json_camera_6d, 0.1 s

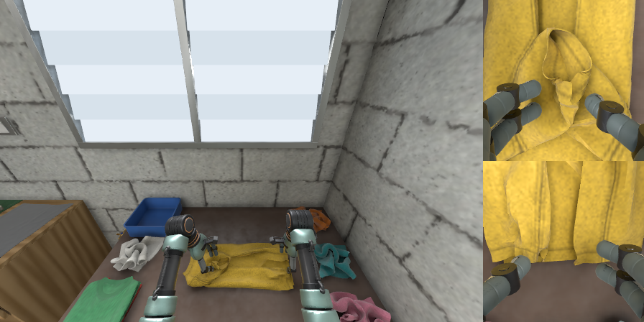R 183 398 651, -3 86 51, 0 -51 86, 60, tips 0 -39 145, 12 38 147, -12 38 147. L -119 402 650, 36 79 50, 1 53 -85, 40, tips 0 29 146, 12 -28 147, -12 -28 147. Base. Head 0 28. Camera 712, 0 -88 -47
{"right": {"position": [0.183, 0.398, 0.651], "rotation": [-1.000, -0.024, -0.016, -0.001, -0.510, 0.860], "gripper": 0.060, "thumb": [0.000, -0.039, 0.145], "index": [0.012, 0.038, 0.147], "middle": [-0.012, 0.038, 0.147]}, "left": {"position": [-0.119, 0.402, 0.650], "rotation": [0.934, -0.308, -0.182, 0.009, 0.529, -0.849], "gripper": 0.040, "thumb": [0.000, 0.029, 0.146], "index": [0.012, -0.028, 0.147], "middle": [-0.012, -0.028, 0.147]}, "base": [0.000, 0.000, 0.000], "head": [0.001, 0.487]}

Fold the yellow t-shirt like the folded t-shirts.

{"right": {"position": [0.180, 0.406, 0.659], "rotation": [-1.000, -0.017, -0.013, -0.003, -0.503, 0.864], "gripper": 0.061, "thumb": [0.000, -0.039, 0.146], "index": [0.012, 0.038, 0.147], "middle": [-0.012, 0.038, 0.147]}, "left": {"position": [-0.116, 0.415, 0.656], "rotation": [0.934, -0.309, -0.181, 0.011, 0.530, -0.848], "gripper": 0.039, "thumb": [0.000, 0.029, 0.146], "index": [0.012, -0.028, 0.147], "middle": [-0.012, -0.028, 0.147]}, "base": [0.000, 0.000, 0.000], "head": [0.001, 0.490]}
